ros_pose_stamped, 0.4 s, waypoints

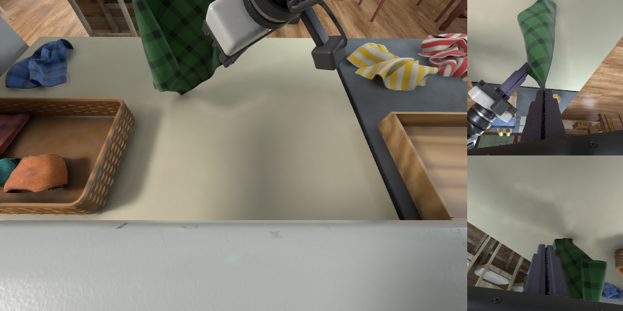R 477 10 931, 58 29 -76, -60 79 -15, 2. L 506 124 1104, 14 -60 -79, 95 31 -6, 2. Base. Head 0 60. Camera 137 0 1144, 50 0 -87, 0 -100 0
right_pose: {position: {x: 0.4770, y: 0.0098, z: 0.9307}, orientation: {x: -0.325, y: 0.881, z: 0.038, w: 0.341}}
right_gripper: {position: 0.0019}
left_pose: {position: {x: 0.5055, y: 0.1236, z: 1.1039}, orientation: {x: 0.549, y: 0.770, z: -0.214, w: 0.245}}
left_gripper: {position: 0.0018}
base: {forward: 0.0000, left: 0.0000, turn_left: 0.000}
head: {pan: 0.000, tilt: 1.046}

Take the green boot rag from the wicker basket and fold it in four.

right_pose: {position: {x: 0.4668, y: -0.0165, z: 0.9499}, orientation: {x: -0.411, y: 0.861, z: 0.007, w: 0.299}}
right_gripper: {position: 0.0001}
left_pose: {position: {x: 0.4893, y: 0.1312, z: 1.0912}, orientation: {x: 0.588, y: 0.741, z: -0.191, w: 0.263}}
left_gripper: {position: 0.0000}
base: {forward: -0.0001, left: 0.0000, turn_left: 0.000}
